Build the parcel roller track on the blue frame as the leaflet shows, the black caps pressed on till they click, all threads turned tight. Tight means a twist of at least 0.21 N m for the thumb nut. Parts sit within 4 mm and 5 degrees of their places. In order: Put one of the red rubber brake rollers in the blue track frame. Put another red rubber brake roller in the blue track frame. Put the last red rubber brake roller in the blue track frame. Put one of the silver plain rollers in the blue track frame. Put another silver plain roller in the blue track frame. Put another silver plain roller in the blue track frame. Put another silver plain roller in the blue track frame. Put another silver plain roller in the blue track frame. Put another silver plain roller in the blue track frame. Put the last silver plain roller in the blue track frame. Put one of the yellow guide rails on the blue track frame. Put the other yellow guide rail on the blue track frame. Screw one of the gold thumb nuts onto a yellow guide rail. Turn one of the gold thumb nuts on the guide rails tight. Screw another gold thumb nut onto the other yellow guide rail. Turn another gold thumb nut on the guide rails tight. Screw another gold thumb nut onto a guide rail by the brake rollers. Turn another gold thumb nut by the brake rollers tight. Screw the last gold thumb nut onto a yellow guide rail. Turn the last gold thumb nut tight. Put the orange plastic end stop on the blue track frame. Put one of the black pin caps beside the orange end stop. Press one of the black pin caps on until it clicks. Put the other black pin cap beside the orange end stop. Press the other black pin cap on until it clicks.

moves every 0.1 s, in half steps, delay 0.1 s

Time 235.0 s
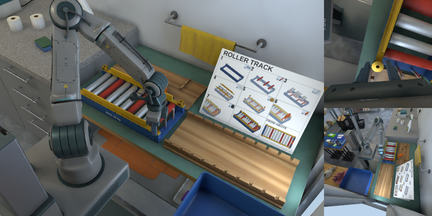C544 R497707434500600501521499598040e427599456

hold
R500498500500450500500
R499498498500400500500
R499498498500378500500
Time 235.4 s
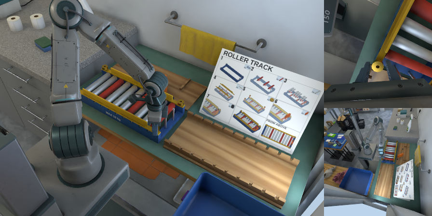C544 R496707434500600501486499599040e429595451

R500500500500376500500
R500500500500376500500
R502498499500376500500
R500498500500376500500
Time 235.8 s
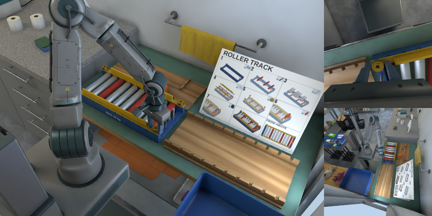C544 R496707433500600500421500561040e434588441

R500500500500376500500
R502500499500376500500
R502500499500376500500
R500500500500376500500
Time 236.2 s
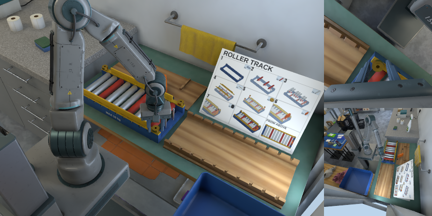C544 R497707433500600500406500465040e441580426

R500500500500376500500
R500500500500376500500
R500500500500376500500
R500500500500376500500
